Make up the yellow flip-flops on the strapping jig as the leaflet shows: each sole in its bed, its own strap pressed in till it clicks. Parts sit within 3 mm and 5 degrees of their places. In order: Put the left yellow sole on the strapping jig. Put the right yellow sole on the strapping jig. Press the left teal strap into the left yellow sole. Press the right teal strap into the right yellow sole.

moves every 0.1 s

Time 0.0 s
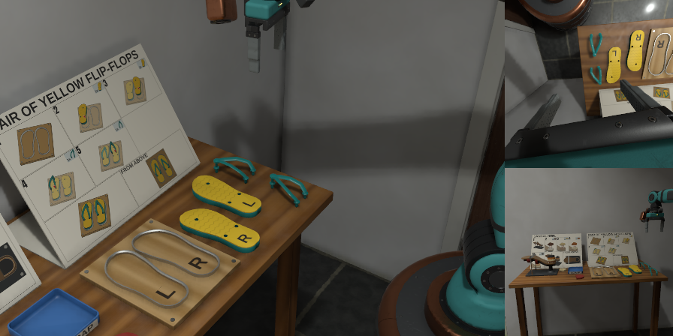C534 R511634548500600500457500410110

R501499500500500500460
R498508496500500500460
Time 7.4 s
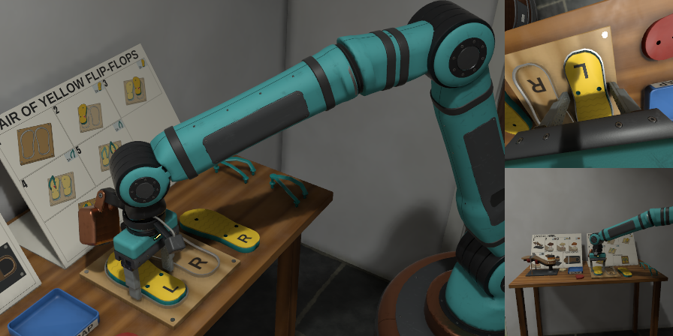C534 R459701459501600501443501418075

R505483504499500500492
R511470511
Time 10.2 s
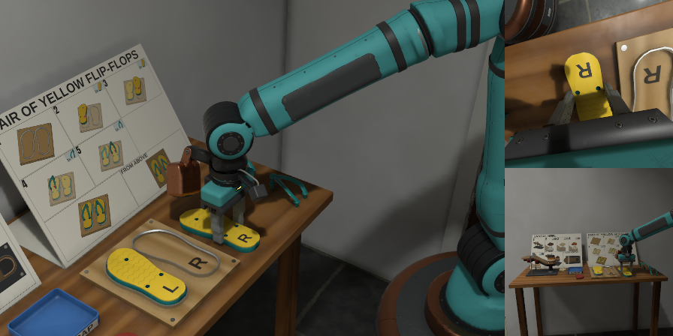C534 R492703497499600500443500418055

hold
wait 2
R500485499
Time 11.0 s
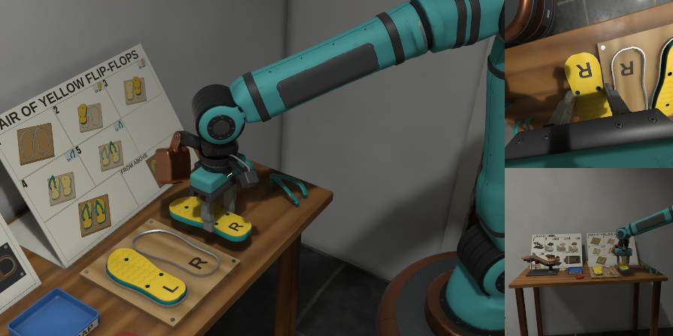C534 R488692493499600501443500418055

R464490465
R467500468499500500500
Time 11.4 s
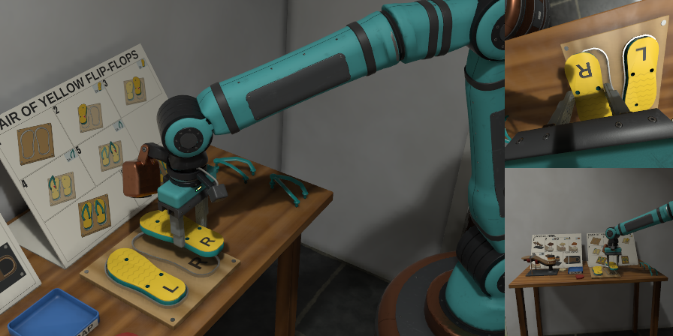C534 R474692480500600500443500418055

R490513489
R497509495
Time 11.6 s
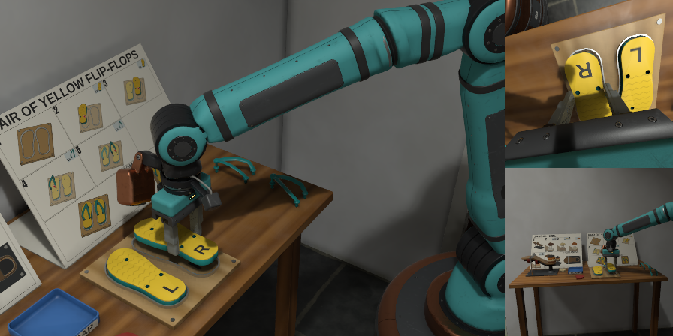C534 R473695478500600500443500418055

R499504499
hold
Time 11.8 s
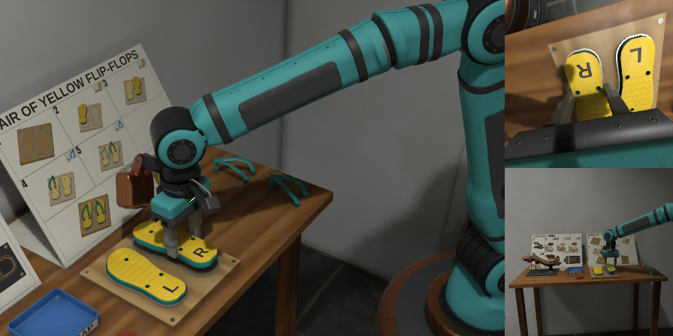C534 R472696478499600500443500418055

R501500501
hold
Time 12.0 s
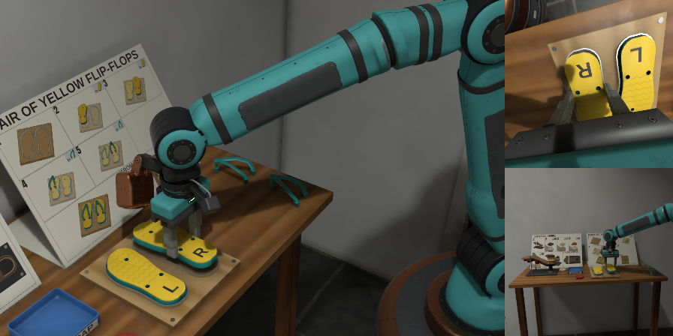C534 R472696478499600500443500418055

hold
hold
R501503500
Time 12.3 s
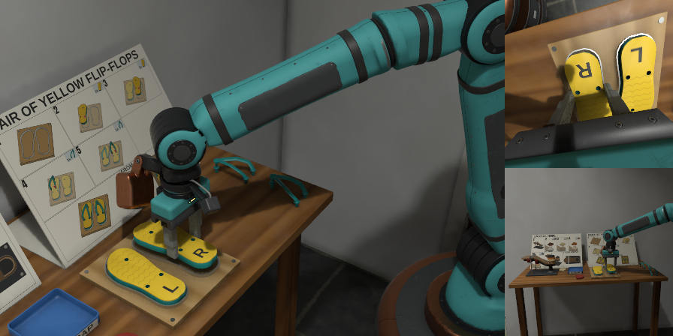C534 R472696478499600500443500418055

R501507500501499500500
R501510500
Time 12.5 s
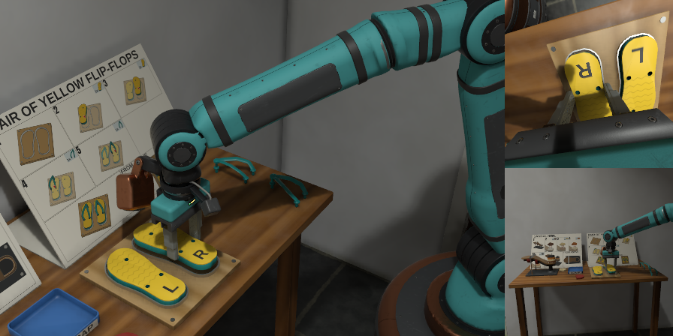C534 R472697478500600500443500418055

R501508500
R501504500
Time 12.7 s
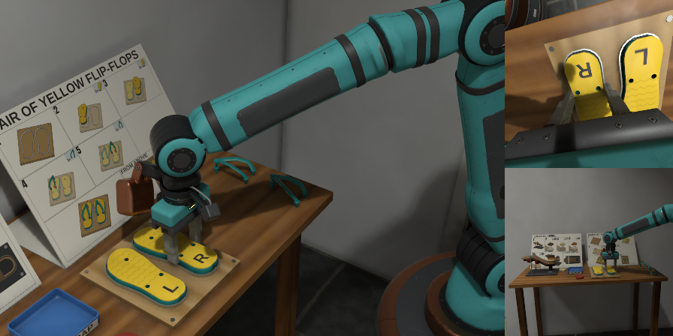C534 R472699478500600501444501417055

hold
hold
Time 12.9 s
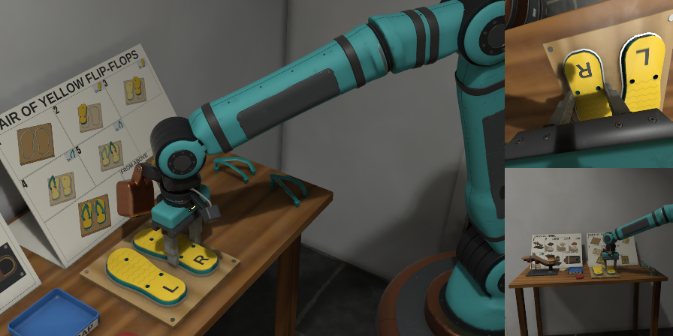C534 R472700478500600501443501418055

R501499500500500500520
hold
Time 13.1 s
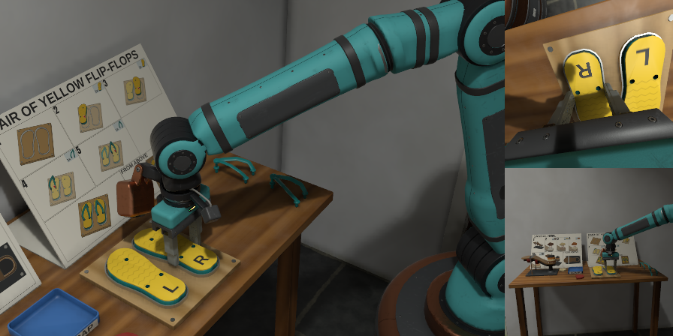C534 R472700478500600501443501418055

hold
R501498501
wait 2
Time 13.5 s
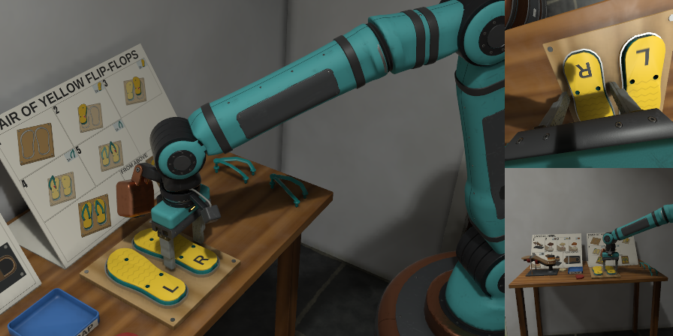C534 R472700478500600501443501418075

hold
R504483503
R510468508
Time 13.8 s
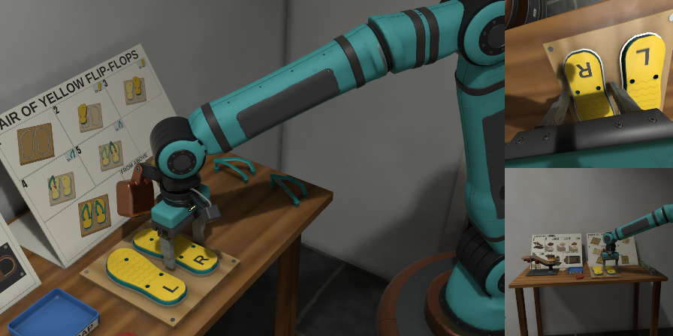C534 R472699478500600501443501418075

R523461520
R535468531
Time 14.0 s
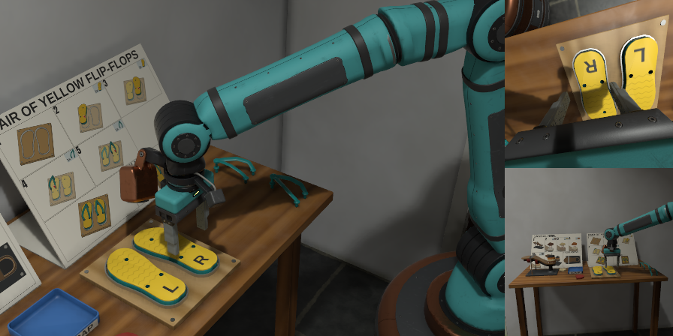C534 R475692481500600501444501417075

R544478539499500500500
R547486543
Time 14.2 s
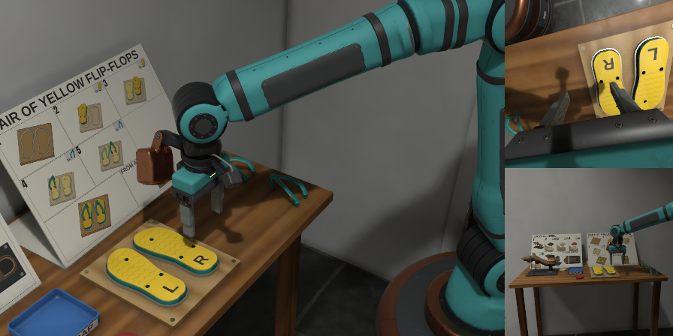C534 R483687488499600501444500417075

R549492544500499500500
R549496544
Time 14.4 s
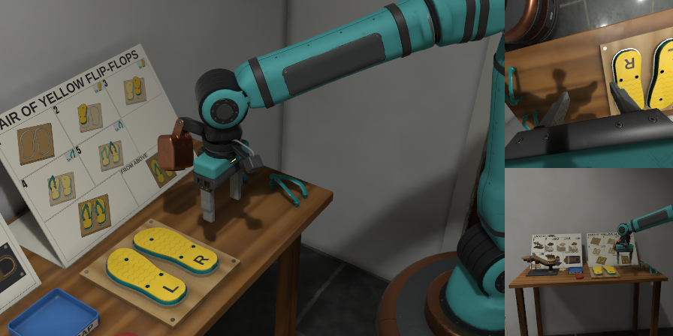C534 R492686496499600500444500417075

R549498544
R549500544
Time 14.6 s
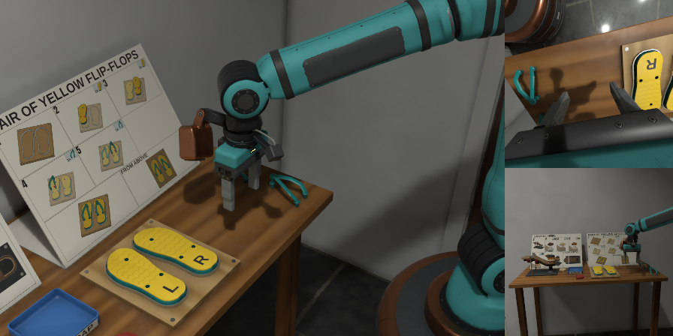C534 R501685504499600500444500417075

R549501544
R548502543500499500500
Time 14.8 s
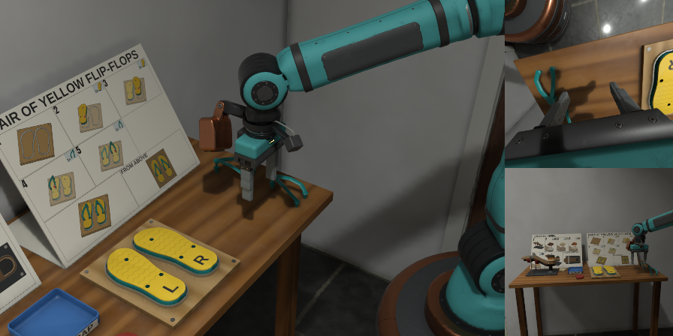C534 R510686512499600500444500417075

R544504539
R538507534
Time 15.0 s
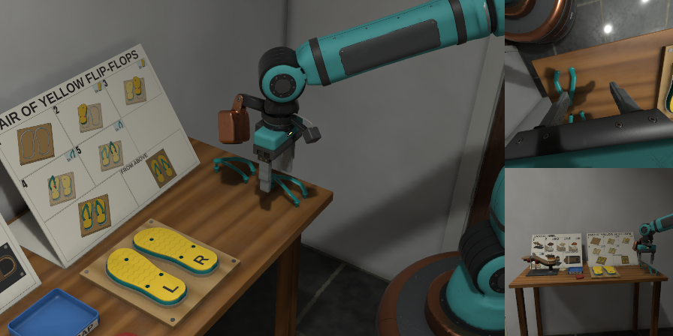C534 R516686518499600500445499417075

R528511525
R518514516
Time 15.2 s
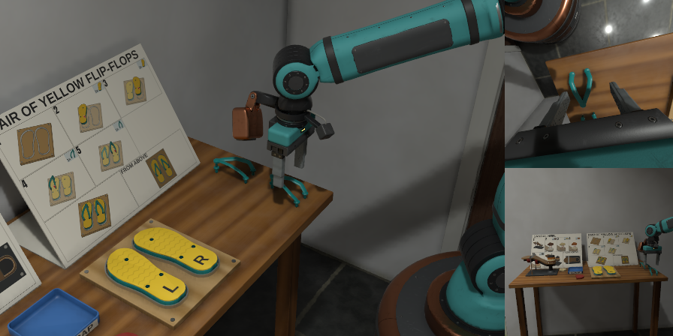C534 R524688525499600499445499417075

R509511507
R503506503
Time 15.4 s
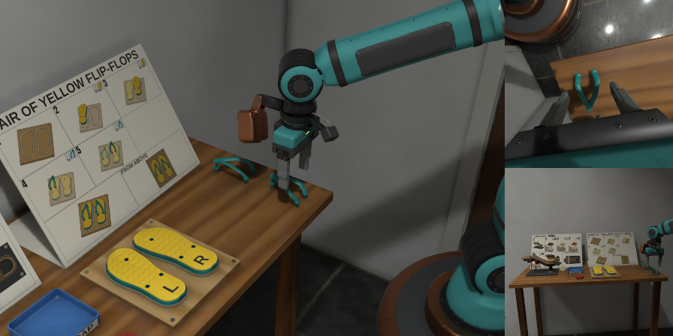C534 R526691526499600500445499416075

hold
hold
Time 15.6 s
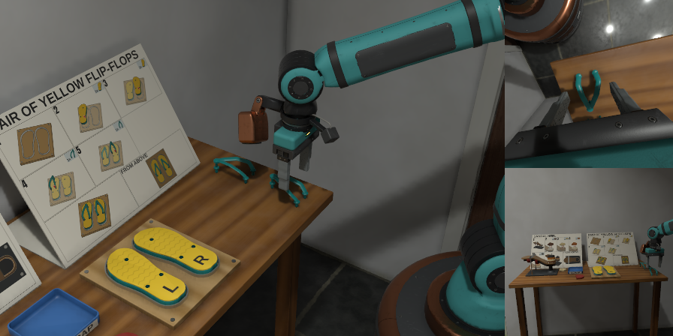C534 R526692527499600500445499416075

hold
R501510500
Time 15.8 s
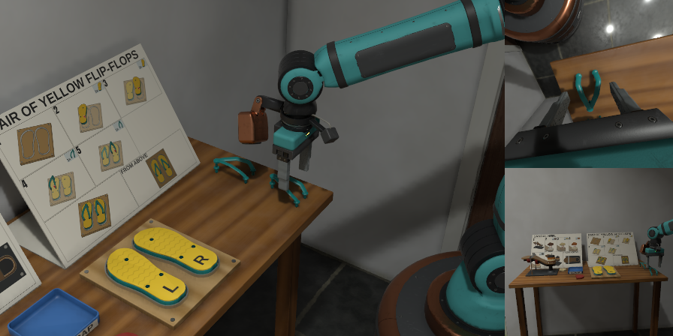C534 R526692527499600500445500416075

R501520500500500499500
R501525500
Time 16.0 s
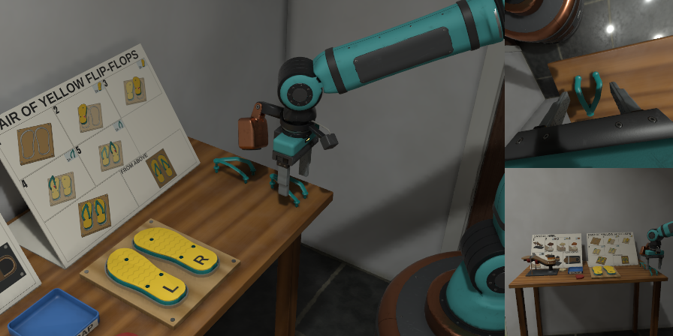C534 R526695527500600500445500416075

R501519500
R501511500
